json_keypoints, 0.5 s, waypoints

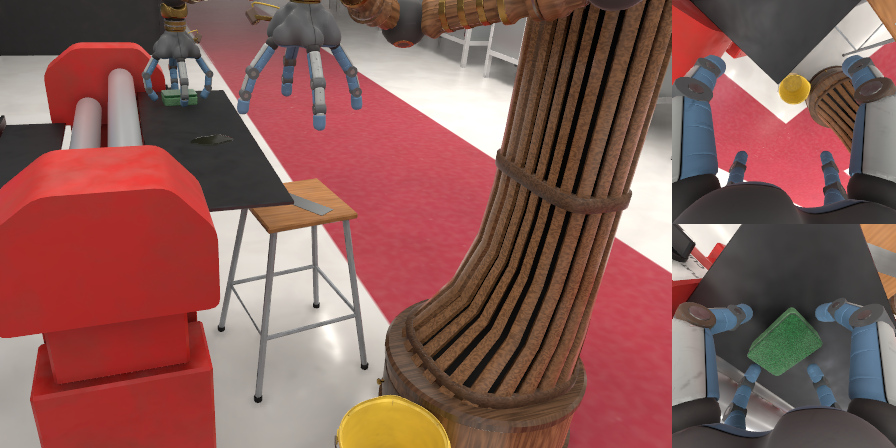R 801 -595 925, 0 0 -100, -8 100 0, 122, tips 0 -71 179, 71 0 179, 0 71 179, -70 0 179. L 638 117 1092, 0 0 -100, 0 -100 0, 195, tips 0 110 179, 110 0 179, 0 -110 179, -110 0 179. Camera 944 1140 1390, -32 -83 -46, -94 33 6
{"right": {"points": [800.4, -594.7, 1045.1, 806.2, -665.7, 925.3, 794.8, -524.3, 924.9], "thumb": [0.0, -70.8, 179.1], "index": [70.7, 0.0, 179.2], "middle": [0.0, 70.7, 179.2], "ring": [-70.5, 0.0, 179.0]}, "left": {"points": [638.3, 116.4, 1211.8, 638.0, 8.9, 1091.6, 638.2, 224.3, 1092.0], "thumb": [0.0, 109.7, 178.8], "index": [109.8, 0.0, 178.8], "middle": [0.0, -109.8, 178.8], "ring": [-109.8, 0.0, 178.8]}}

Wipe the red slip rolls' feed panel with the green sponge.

{"right": {"points": [800.5, -594.6, 1045.1, 805.3, -652.7, 925.3, 796.0, -537.2, 925.0], "thumb": [0.0, -57.0, 179.1], "index": [57.3, 0.0, 179.2], "middle": [0.0, 57.3, 179.2], "ring": [-57.5, 0.0, 179.0]}, "left": {"points": [638.2, 116.5, 1211.8, 638.0, 8.9, 1091.7, 638.2, 224.3, 1091.9]}}
